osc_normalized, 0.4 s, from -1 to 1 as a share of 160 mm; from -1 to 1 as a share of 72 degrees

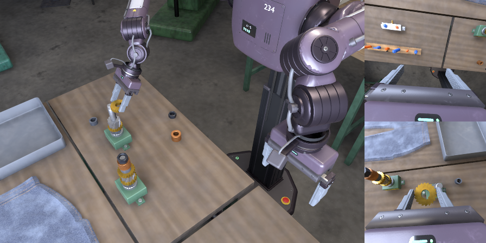R 550 -254 225, 54 -3 -84, -6 -100 0, 58. L 475 410 447, 0 0 -100, 0 -100 0, 110. Base. Camera 847 573 993, -40 -57 -72, -79 61 -4

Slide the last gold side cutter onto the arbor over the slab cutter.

[0.106, -0.256, -0.018, 0.002, 0.001, -0.139, 0.16, 0.000, 0.000, 0.000, 0.000, 0.000, 0.000, -1.00, 0.000, 0.000, 0.000]
